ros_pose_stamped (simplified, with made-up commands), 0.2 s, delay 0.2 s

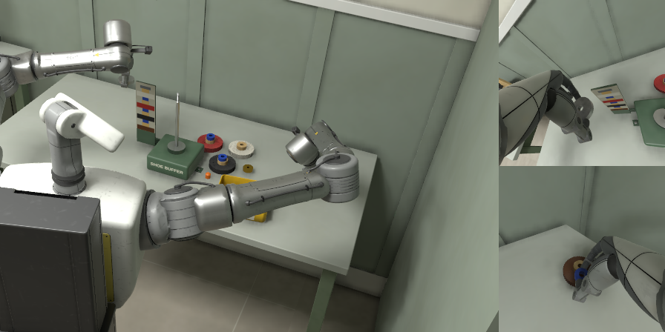R 656 -615 795, 45 10 -89, 20 -98 -1, 12, tips 16 30 122, 18 69 123, 7 48 68, -11 46 61. L 704 28 1029, 0 0 -100, -98 -20 0, 27, tips 15 -20 122, 17 -78 124, 7 -49 68, -11 -47 60. Base. Camera -850 -347 1929, 80 -2 -60, 5 -99 10
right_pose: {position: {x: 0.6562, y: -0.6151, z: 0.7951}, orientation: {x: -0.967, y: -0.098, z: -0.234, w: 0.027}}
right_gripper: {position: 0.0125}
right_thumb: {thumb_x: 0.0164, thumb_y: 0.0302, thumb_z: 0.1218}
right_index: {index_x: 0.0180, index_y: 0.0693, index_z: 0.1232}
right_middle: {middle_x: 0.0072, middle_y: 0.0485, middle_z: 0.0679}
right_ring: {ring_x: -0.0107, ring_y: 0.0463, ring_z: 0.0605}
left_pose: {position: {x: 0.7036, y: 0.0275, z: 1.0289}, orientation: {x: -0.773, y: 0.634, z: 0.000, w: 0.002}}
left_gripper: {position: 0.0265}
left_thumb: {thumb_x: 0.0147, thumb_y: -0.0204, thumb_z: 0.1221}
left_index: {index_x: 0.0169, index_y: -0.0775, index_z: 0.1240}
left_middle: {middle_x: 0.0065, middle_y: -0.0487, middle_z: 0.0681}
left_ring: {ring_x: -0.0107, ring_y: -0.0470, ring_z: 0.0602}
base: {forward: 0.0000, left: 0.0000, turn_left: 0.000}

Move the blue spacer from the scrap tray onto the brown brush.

right_pose: {position: {x: 0.6793, y: -0.6540, z: 0.7922}, orientation: {x: -0.966, y: -0.098, z: -0.237, w: 0.025}}
right_gripper: {position: 0.0000}
right_thumb: {thumb_x: 0.0162, thumb_y: 0.0377, thumb_z: 0.1200}
right_index: {index_x: 0.0191, index_y: 0.0617, index_z: 0.1204}
right_middle: {middle_x: 0.0072, middle_y: 0.0477, middle_z: 0.0684}
right_ring: {ring_x: -0.0107, ring_y: 0.0464, ring_z: 0.0605}
left_pose: {position: {x: 0.7034, y: 0.0276, z: 1.0290}, orientation: {x: -0.773, y: 0.634, z: 0.000, w: 0.001}}
left_gripper: {position: 0.0117}
left_thumb: {thumb_x: 0.0147, thumb_y: -0.0314, thumb_z: 0.1201}
left_index: {index_x: 0.0187, index_y: -0.0662, index_z: 0.1207}
left_middle: {middle_x: 0.0065, middle_y: -0.0488, middle_z: 0.0681}
left_ring: {ring_x: -0.0107, ring_y: -0.0471, ring_z: 0.0602}
base: {forward: 0.0001, left: -0.0001, turn_left: 0.000}
